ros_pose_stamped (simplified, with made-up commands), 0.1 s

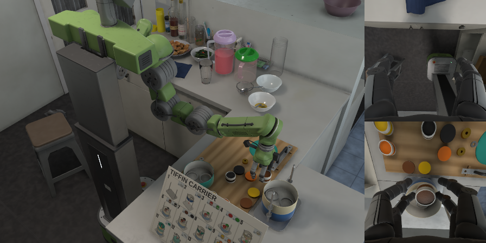R 132 -676 161, 0 1 -100, 100 9 0, 52, tips 19 -34 147, 18 34 146, -18 29 149, -18 -29 149. L 459 263 151, 0 0 -100, 0 -100 0, 126, tips 18 74 147, 18 -74 147, -18 -74 147, -18 74 147. Base. Camera -746 -1049 1253, 56 50 -66, 64 -77 -5
right_pose: {position: {x: 0.1319, y: -0.6758, z: 0.1612}, orientation: {x: -0.673, y: -0.740, z: -0.004, w: 0.002}}
right_gripper: {position: 0.0519}
right_thumb: {thumb_x: 0.0186, thumb_y: -0.0339, thumb_z: 0.1466}
right_index: {index_x: 0.0184, index_y: 0.0341, index_z: 0.1463}
right_middle: {middle_x: -0.0184, middle_y: 0.0292, middle_z: 0.1486}
right_ring: {ring_x: -0.0184, ring_y: -0.0292, ring_z: 0.1491}
left_pose: {position: {x: 0.4594, y: 0.2631, z: 0.1510}, orientation: {x: -1.000, y: 0.000, z: 0.000, w: 0.000}}
left_gripper: {position: 0.1261}
left_thumb: {thumb_x: 0.0184, thumb_y: 0.0740, thumb_z: 0.1466}
left_index: {index_x: 0.0184, index_y: -0.0741, index_z: 0.1465}
left_middle: {middle_x: -0.0184, middle_y: -0.0741, middle_z: 0.1465}
left_ring: {ring_x: -0.0184, ring_y: 0.0741, ring_z: 0.1465}
base: {forward: 0.0000, left: 0.0000, turn_left: 0.000}

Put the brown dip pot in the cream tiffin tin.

right_pose: {position: {x: 0.1303, y: -0.7357, z: 0.1710}, orientation: {x: -0.692, y: -0.722, z: 0.001, w: -0.001}}
right_gripper: {position: 0.0518}
right_thumb: {thumb_x: 0.0186, thumb_y: -0.0338, thumb_z: 0.1467}
right_index: {index_x: 0.0184, index_y: 0.0344, index_z: 0.1464}
right_middle: {middle_x: -0.0184, middle_y: 0.0249, middle_z: 0.1480}
right_ring: {ring_x: -0.0184, ring_y: -0.0247, ring_z: 0.1485}
left_pose: {position: {x: 0.4594, y: 0.2627, z: 0.1511}, orientation: {x: -1.000, y: 0.000, z: 0.000, w: 0.001}}
base: {forward: 0.0000, left: 0.0001, turn_left: 0.000}
